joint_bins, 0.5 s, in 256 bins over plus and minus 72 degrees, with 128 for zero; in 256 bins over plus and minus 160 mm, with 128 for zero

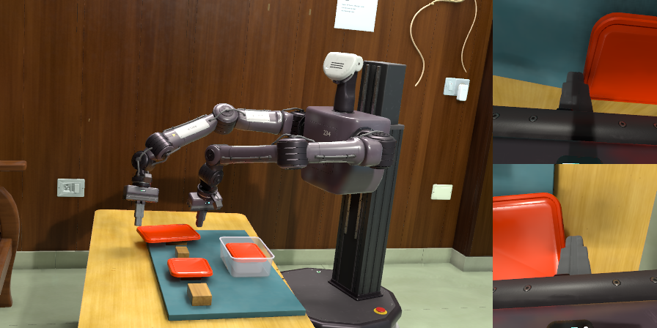R joints 95 17 -132 39 -42 43 -133, 711 -198 89, 16 32 -94, 99 -10 13, 0. L joints 88 -7 -103 63 -59 12 69, 492 -177 76, -3 -34 -94, 100 -7 -1, 0. Torso joints 363. Base. Camera 1407 1639 751, -50 -84 -21, -87 49 9

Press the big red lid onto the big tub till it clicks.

123 124 125 120 132 133 126 7 127 128 128 128 129 128 128 0 128 128 128 128
